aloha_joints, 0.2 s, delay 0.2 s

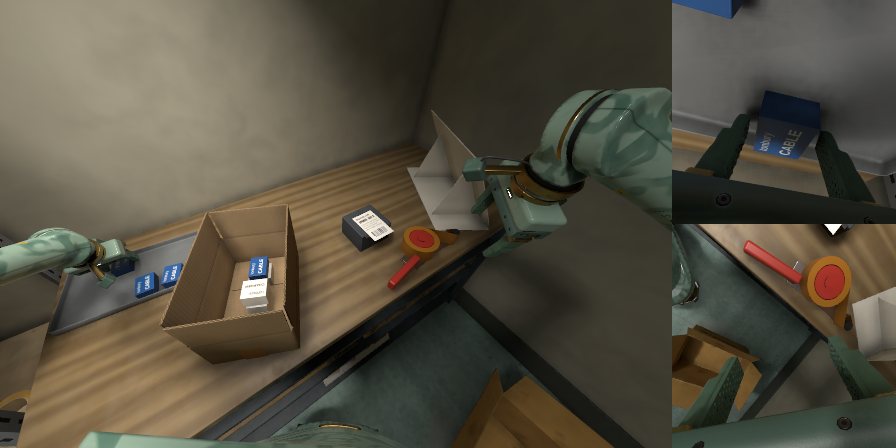R joints 73 55 -51 125 129 -138 24, 425 -254 282, 27 -1 -96, 96 0 27, 80. L joints 63 71 -90 62 84 -38 -131, 481 664 28, 41 29 -86, -57 82 0, 62. Torso joints 400. Base. Head 3 45. Camera 127 5 580, 71 4 -71, 5 -100 0
[1.102, 1.244, -1.577, 1.076, 1.465, -0.662, -2.281, 0.57, 1.274, 0.953, -0.896, 2.187, 2.252, -2.402, 0.419, 0.73, 0.400, 0.000, 0.000, 0.000, 0.053, 0.786]

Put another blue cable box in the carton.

[1.103, 1.245, -1.578, 1.078, 1.462, -0.663, -2.279, 0.20, 1.274, 0.953, -0.896, 2.187, 2.252, -2.402, 0.419, 0.73, 0.400, 0.000, 0.000, -0.001, 0.053, 0.786]
